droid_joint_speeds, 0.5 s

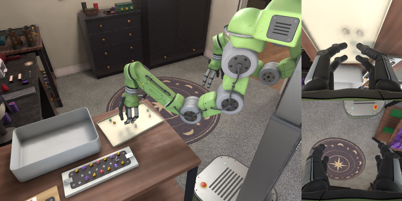R joints -11 -52 91 80 105 164 26, 362 -141 61, 0 0 -100, 0 100 0, 126, tips 18 -74 147, 18 74 147, -18 74 147, -18 -74 147. L joints 30 -1 45 83 94 161 65, 437 468 58, 2 27 -96, -99 11 1, 21, tips 18 19 147, 18 -19 146, -18 -19 146, -18 19 147. Torso joints 625. Base. Camera -209 836 705, 63 -51 -59, -65 -76 -4

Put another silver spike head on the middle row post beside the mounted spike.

[0.00, 0.00, 0.00, 0.00, 0.00, 0.00, 0.00, 0.00, 0.000, 0.000, 0.000, 0.000, 0.000, 0.000, 0.000, 0.000, 0.000, 0.000, 0.000, 0.000, -0.11, 0.06, -0.06, -0.03, -0.05, 0.03, 0.15, 0.83, 0.000, 0.000, 0.000, 0.000, 0.000, 0.000, 0.000, 0.000, 0.000, 0.000, 0.000, 0.000, 0.000, 0.000, 0.000, 0.000]
